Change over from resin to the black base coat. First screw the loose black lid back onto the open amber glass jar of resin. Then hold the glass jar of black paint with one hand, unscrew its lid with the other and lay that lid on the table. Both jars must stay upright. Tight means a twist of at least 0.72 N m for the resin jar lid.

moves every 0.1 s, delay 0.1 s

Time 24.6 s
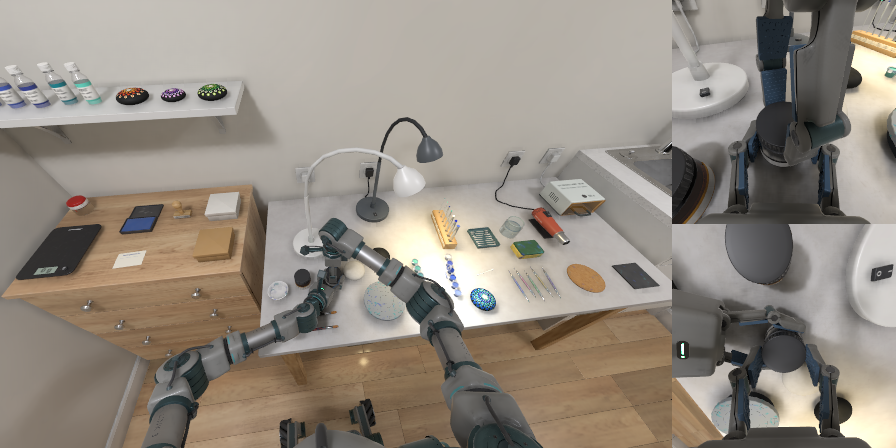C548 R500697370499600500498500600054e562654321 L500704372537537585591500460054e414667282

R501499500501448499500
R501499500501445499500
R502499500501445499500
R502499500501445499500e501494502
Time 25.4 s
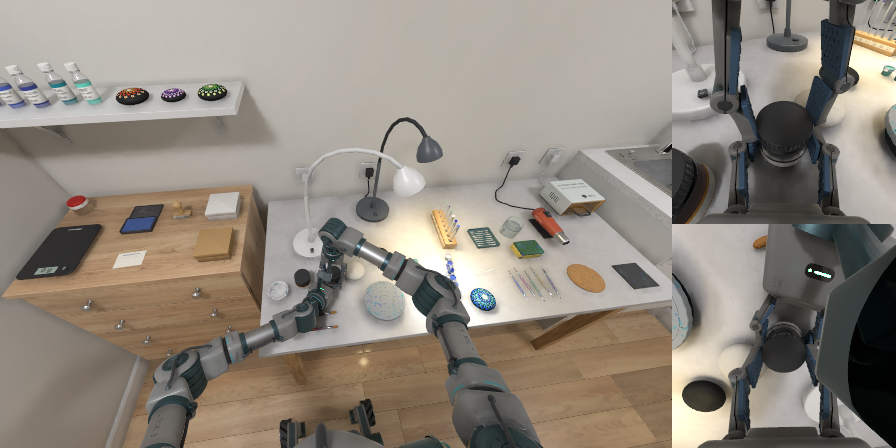C548 R500696370499600499400499505054e565647323 L500704371540537584590501457054e414667282

R502499500502446500500
R502499500502445500500
R502499500502445499500
R502499500501446499500
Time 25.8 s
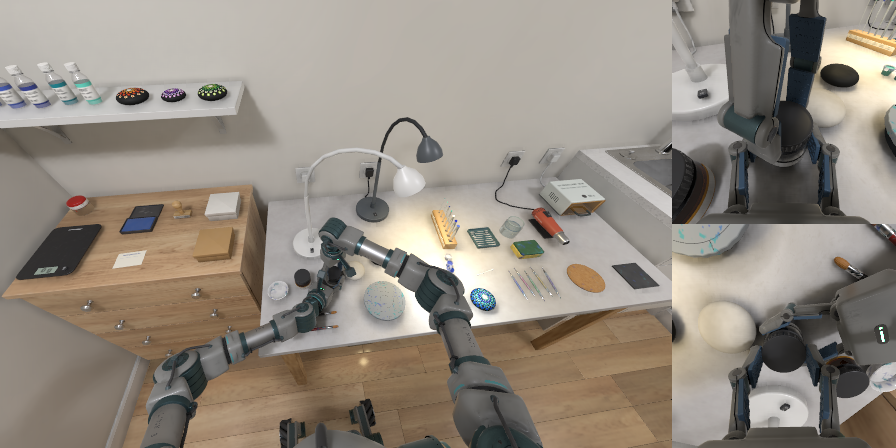C548 R500696370499600499428499431054e566643325 L500704371540537584590501457054e414667282

R502499500501446500500
R502499500501446500500
R502499500502447500500
R502500500502452500500
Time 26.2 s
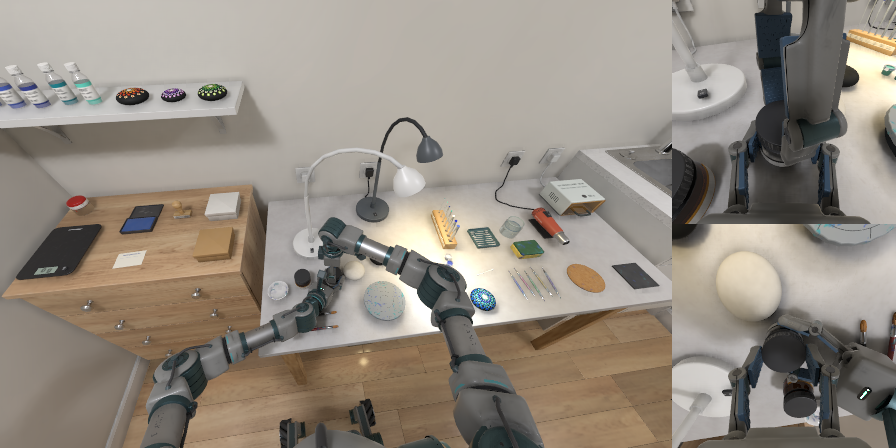C548 R500696370500600499499499400054e567640325 L500704371539537584590501457054e414667282

R502500500501460500500
R502500501501477500500
R502500501501492500500
hold
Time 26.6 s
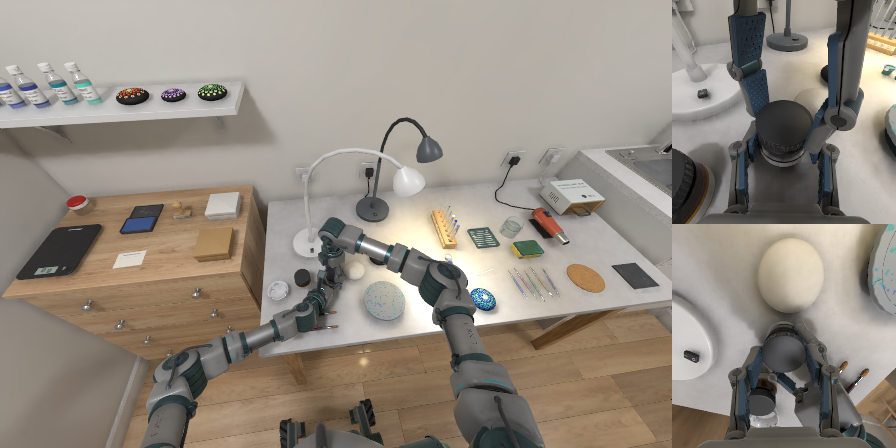C548 R500696370500600499552499415054e567638326 L500704371539537584590501457054e414667282

hold
R500499499500500500500
hold
hold
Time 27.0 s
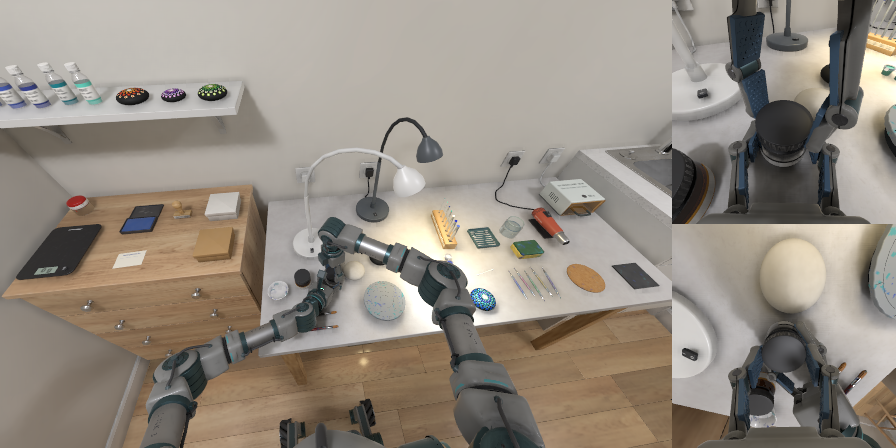C548 R500696370500600499554499416054e567638326 L500704371540537584590501457054e414667282

hold
R500498499500500500500
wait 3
R500498499500500500511
hold
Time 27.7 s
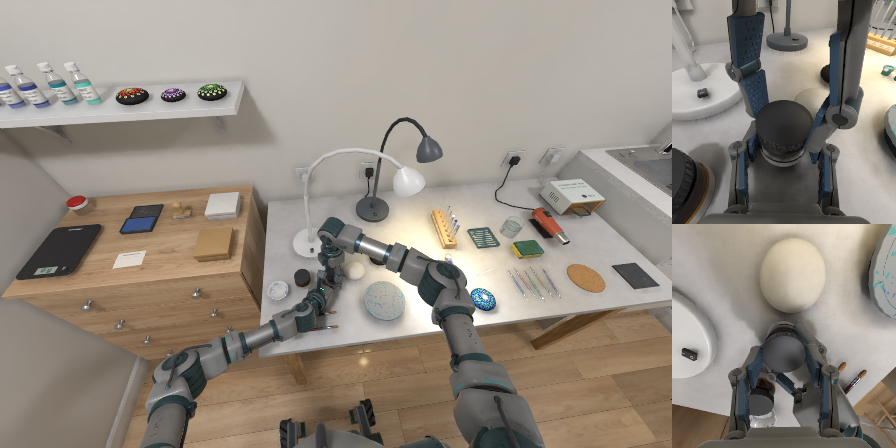C548 R500696370500600499553499416054e566638326 L500704371540537584590500457054e413667282

hold
hold
hold
R500499499502507501500
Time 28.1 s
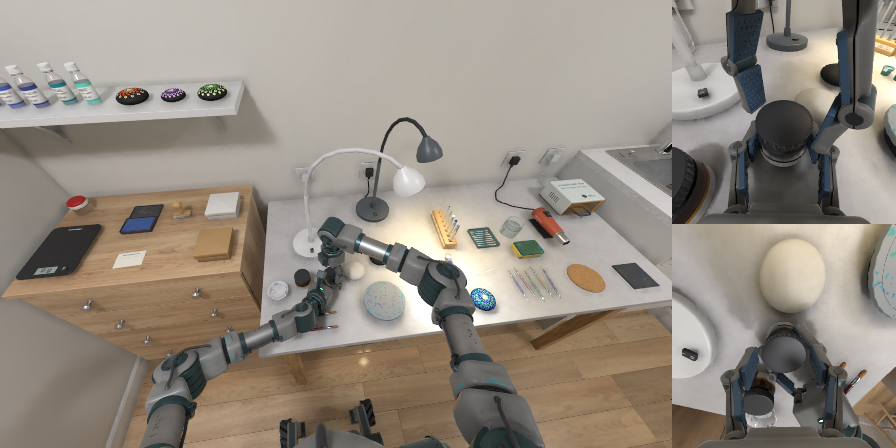C548 R500696370500600498553498415065e566638326 L500704371540537584590500457054e413667282

R501500500502517501500
R502500500501528500500
R501499499500538500500
R499498499500544500500
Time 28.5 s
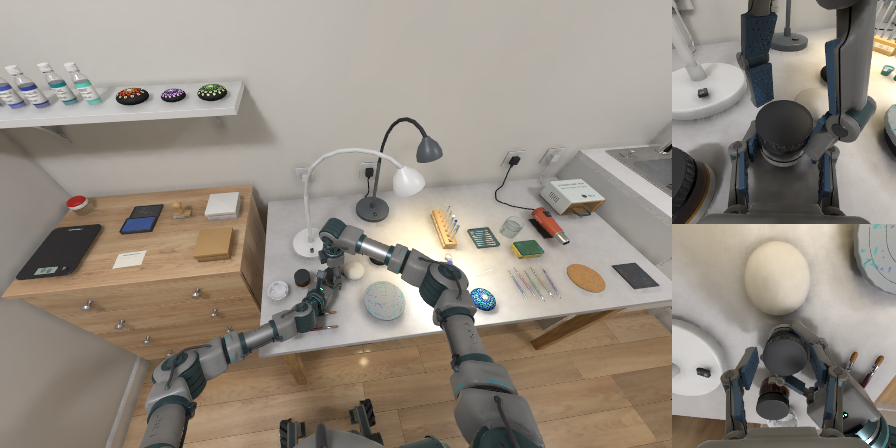C548 R501696371500600500525500403065e567639326 L500704371540537584590500457054e413667282

R499498499500546500500
R499499499500542500500
R500499499500536501500
R500498499500525500500
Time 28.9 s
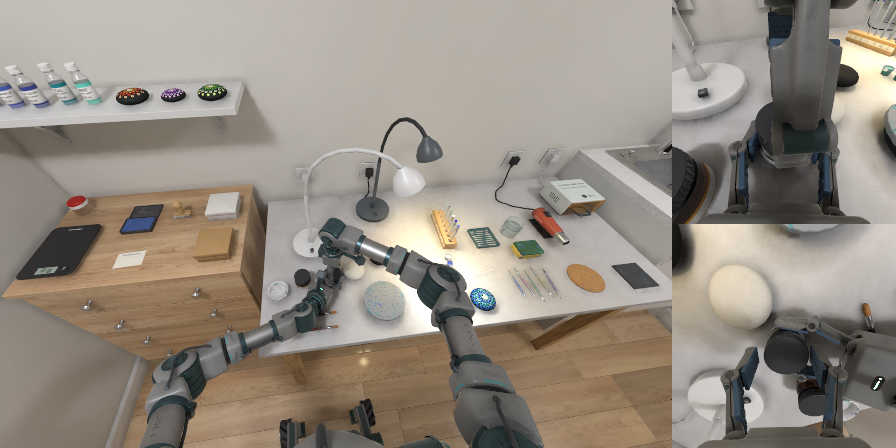C548 R500696371500600500462500408065e567641325 L500704371540537584590500457054e413667282

R500498499500511500500
hold
hold
R500499499501500500476
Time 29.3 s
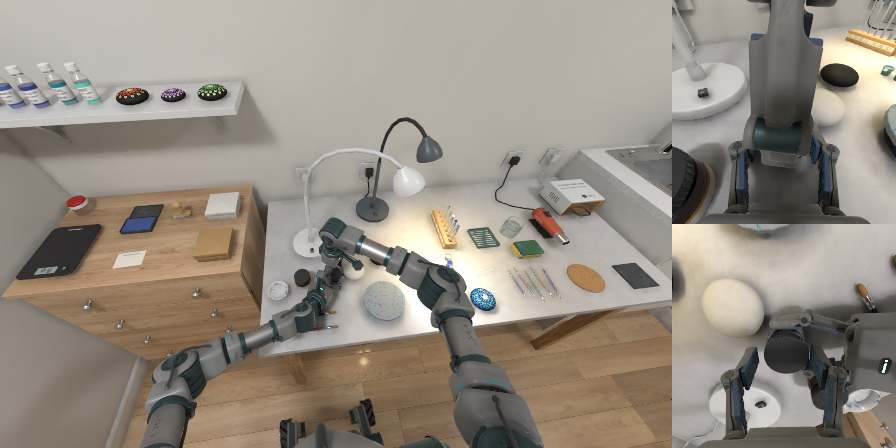C548 R500696371500600500447500415065e567641325 L500704371540537584590500457054e413667282

hold
hold
R502499501
hold
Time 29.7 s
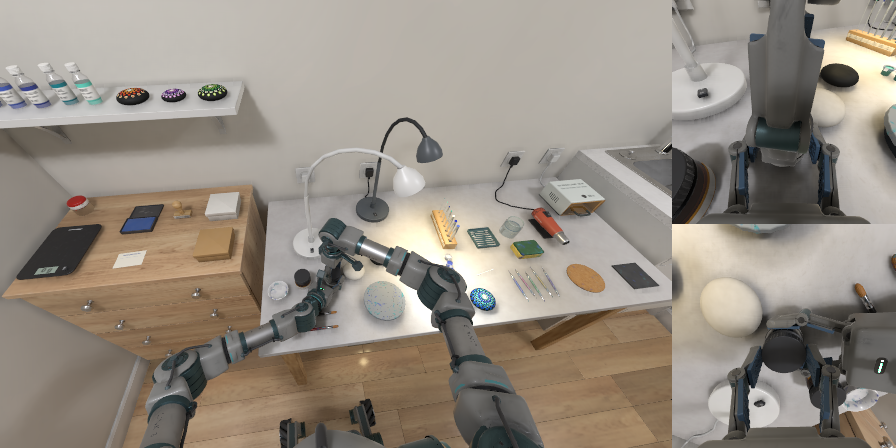C548 R500696370499600500447500415055e567641325 L500704372540537584590500457054e413667282

hold
R502499501500498499500
R502499501500489499500
R502499500501477499500
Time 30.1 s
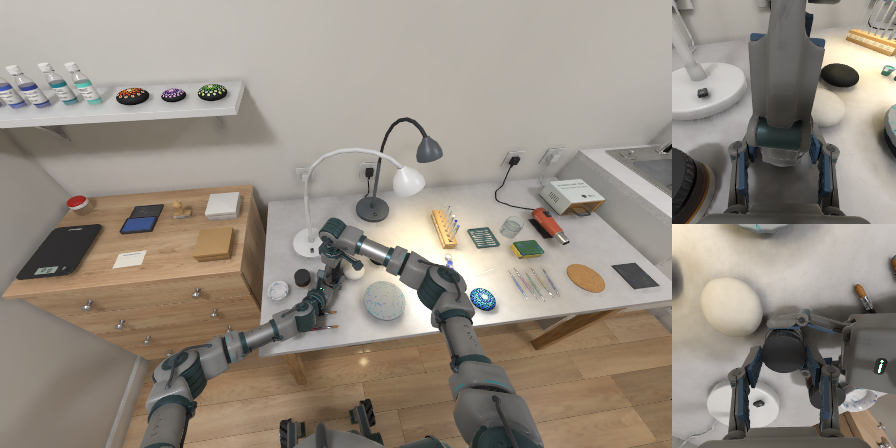C548 R500696370499600500450499413055e567641325 L500704371540537584590500457054e414667282

R502499500501465499500
R502498500501457499500
R502498501501454499500
R502497501501455499500
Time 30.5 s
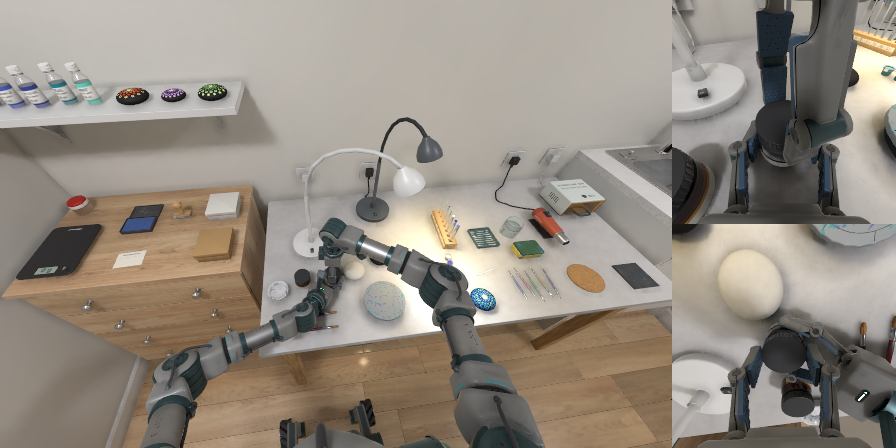C548 R500696370499600500501500400055e568640325 L500704371540537584590500457054e414667282

R502497500501460499500
R501497500501468499500
R501497500501482499500
R501498500501493499500
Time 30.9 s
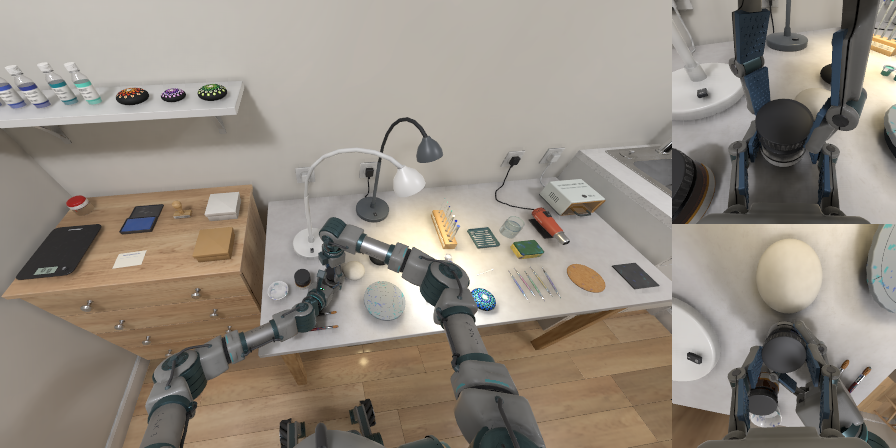C548 R500696370499600500551500414055e568638326 L500704371540537584590500457054e413667282

hold
hold
L500498499
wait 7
L500498499500500500518
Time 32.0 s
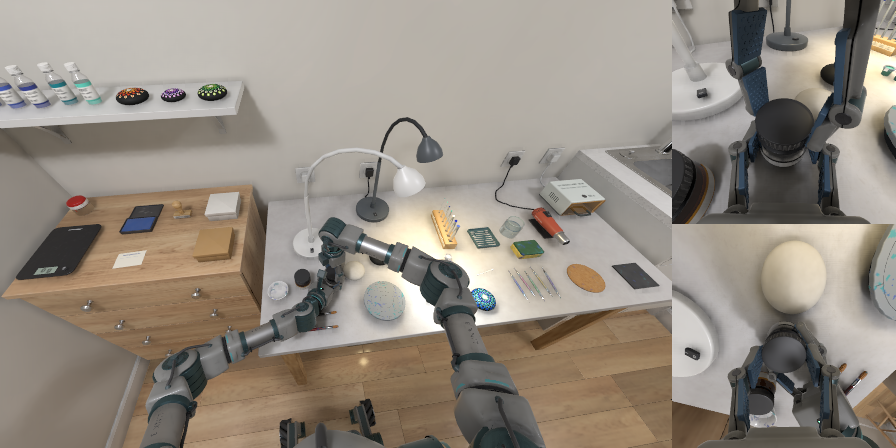C548 R500696370500600500554500416055e568637326 L500704371540538584590500457054e414666282

hold
hold
hold
hold
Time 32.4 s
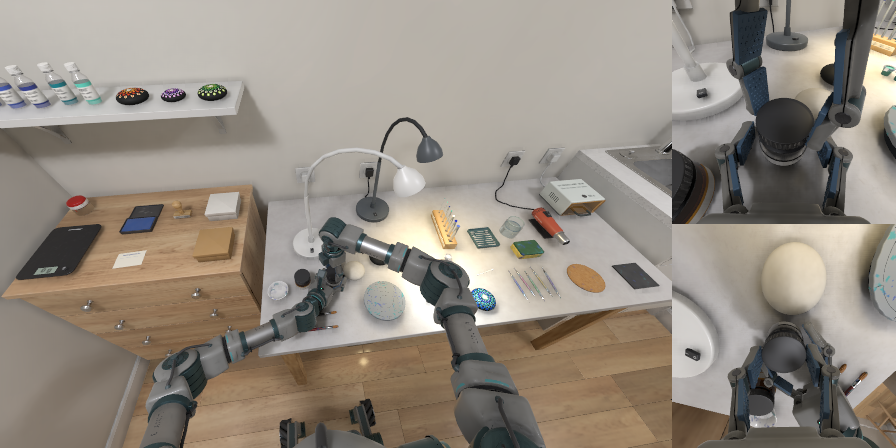C548 R501696371500600500554500416055e568637326 L500704371540538584590500457072e414666282

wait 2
R501492497500501500500
R503484494500503500500
R513483483500515500500 L497496493
R524489469500530500500 L493492485
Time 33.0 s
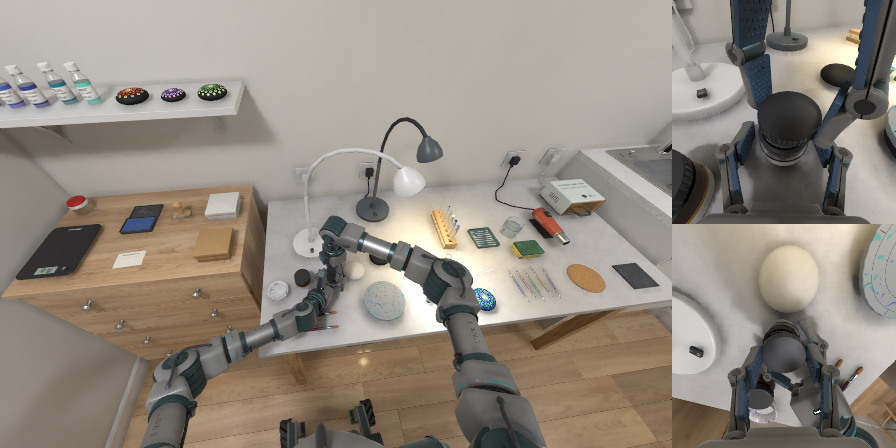C548 R502692369500600501550501413055e569636326 L500704371540538584590500457072e414666282

R529499461499538501500 L488485475
R530508460498541501500 L484477467499500501500
R521519471498536500500 L480470466494500503500
R510530485499529499500 L478463469489500505500
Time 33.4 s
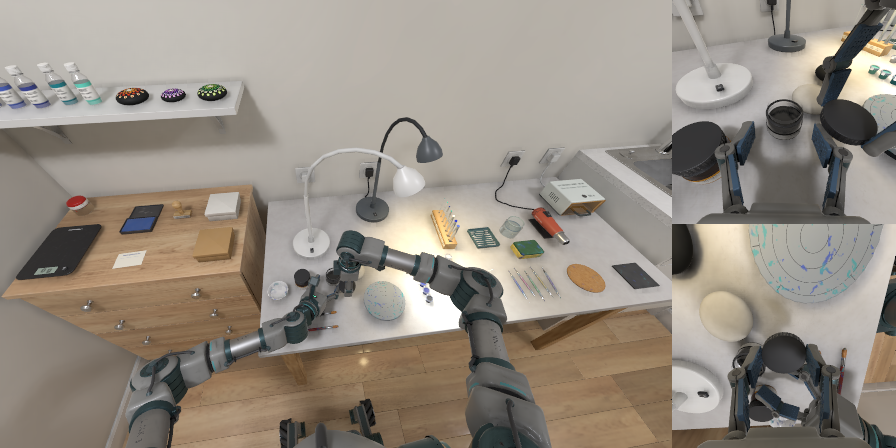C548 R513693354499600501496501400055e586639322 L494697360539540583590500457072e404664279

R502531495499518499500 L477464475488500505500
R500526498500507500500 L478469480491500504500
R500517499 L480474484493500503500
R500509499 L483478487495500503500
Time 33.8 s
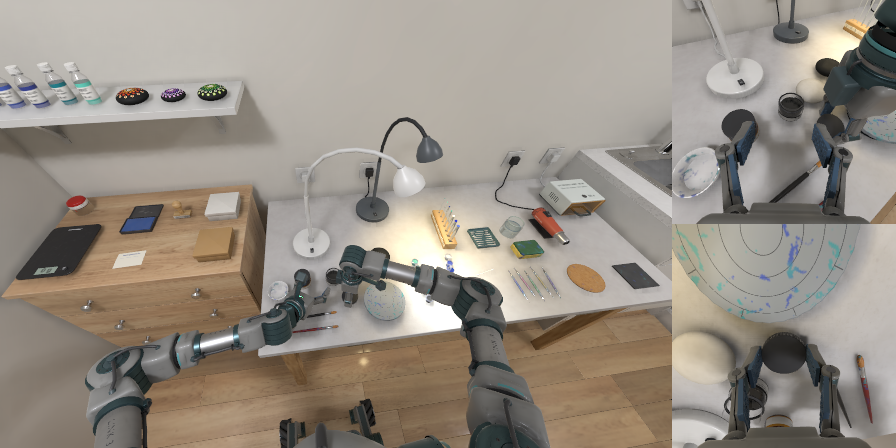C548 R515705352500600500475500403055e588645319 L485683349536553577590500457072e392649279

R500503499 L489485492497500502500
hold
hold
R500501499
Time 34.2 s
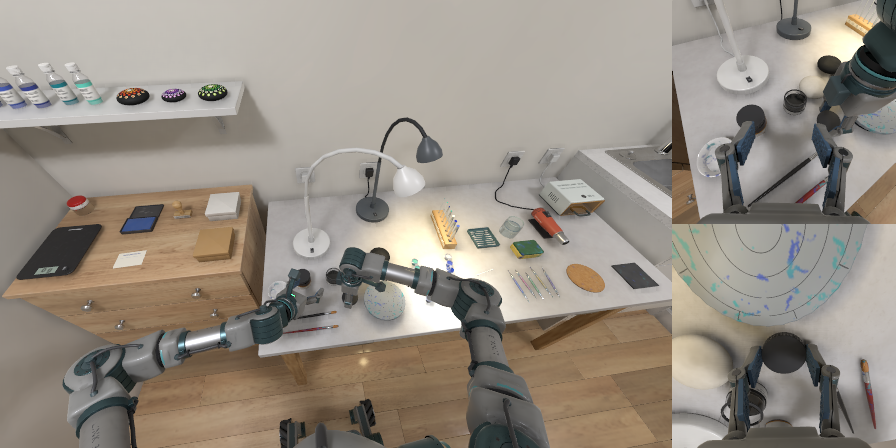C548 R515707352500600500475500403055e588646319 L481678347535557575590500457072e388643279

hold
R500499499500500500500
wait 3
R500499499500500500517
hold
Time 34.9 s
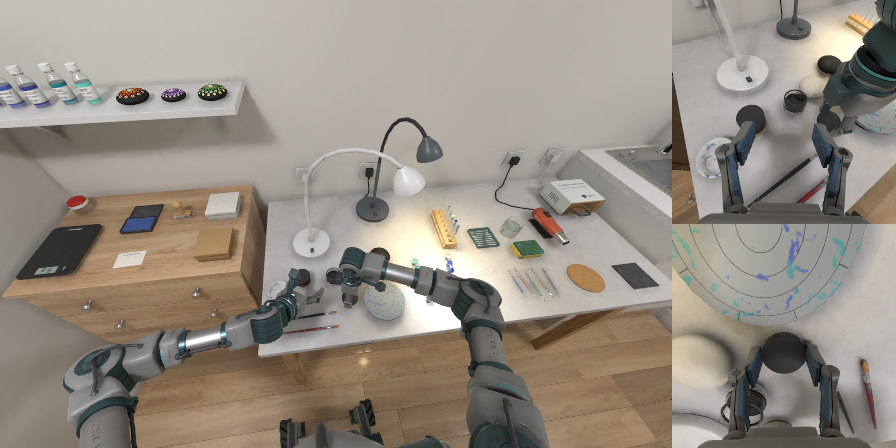C548 R515707352500600500475500403055e588646319 L481678347535557575590500457072e388643279

hold
R500498499
R500496499
R500486499
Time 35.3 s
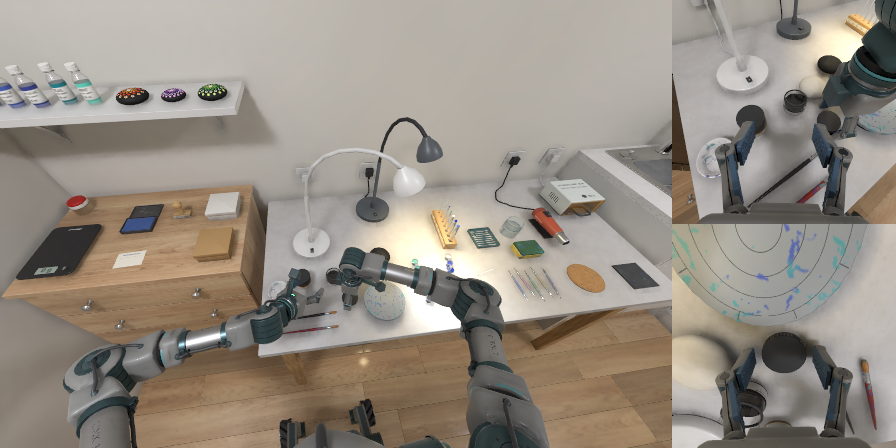C548 R515707352501600500475500403072e588646319 L481678347535557575590500457072e388643278

R500473499501500501500
R502459495504500502500
R504449490508500503500
R506451486514500506500
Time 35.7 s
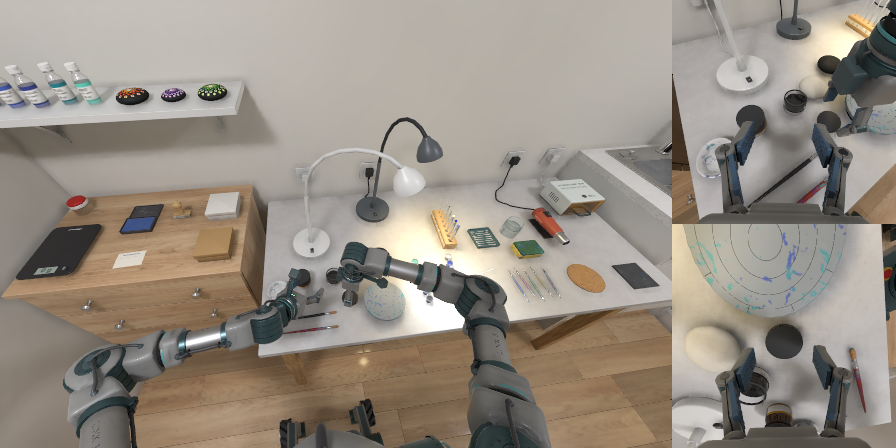C548 R515696351499600503475502403072e590642319 L481678347535557574590500457072e388643278

R506457483518500507500
R506465483517500507500
R505473487513500506500
R503485492507500503500
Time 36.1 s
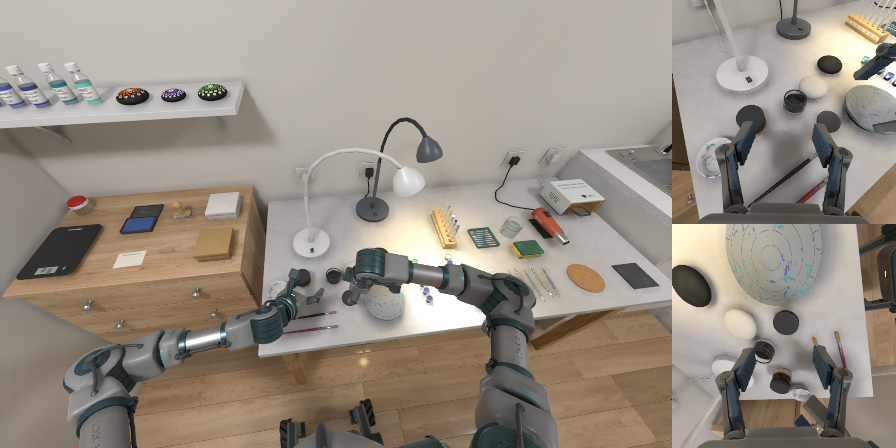C548 R518678345490596526474523406072e601636316 L481678347535557575590500457072e388643279

hold
hold
hold
hold
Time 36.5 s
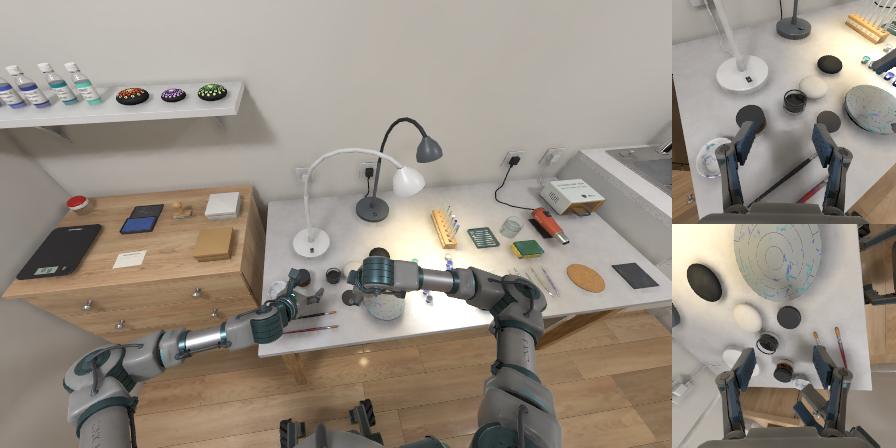C548 R518674344487594532473528408072e604635314 L481678347535557574590500457072e388643279

hold
R499499499
R499499500
hold
R499498499
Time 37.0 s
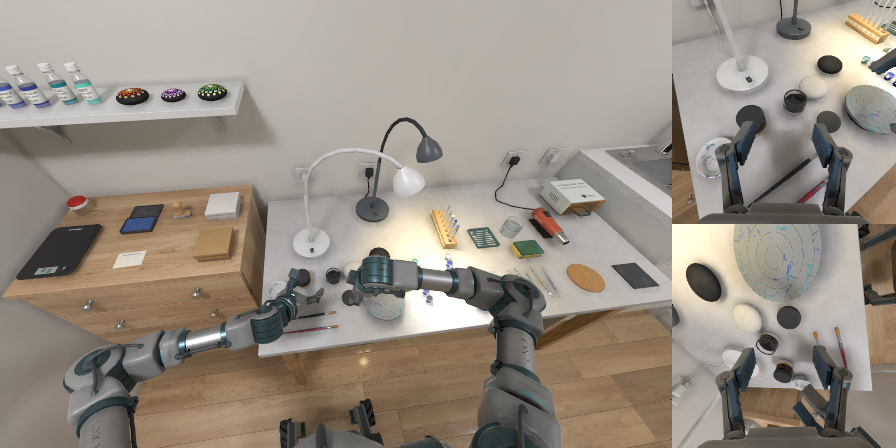C548 R518675344487594532473528408072e603635315 L481678347535557575590500457072e388643279

hold
hold
hold
hold
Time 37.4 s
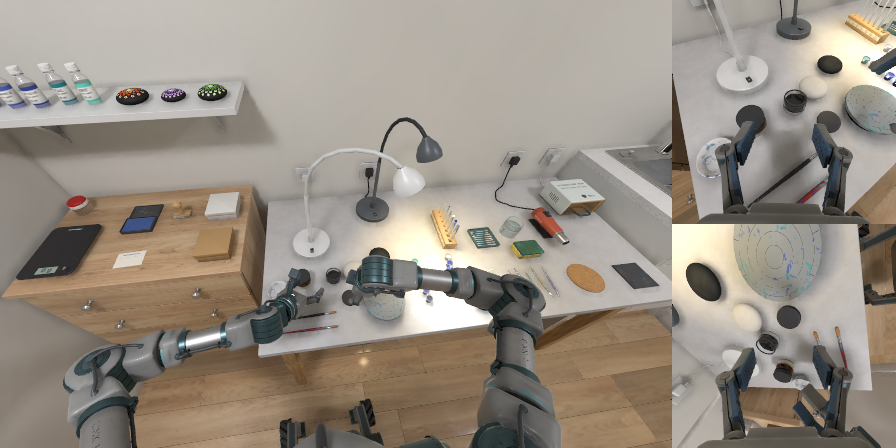C548 R518675344487594532473528408072e603635315 L481678347535557575590500457072e388643279

hold
hold
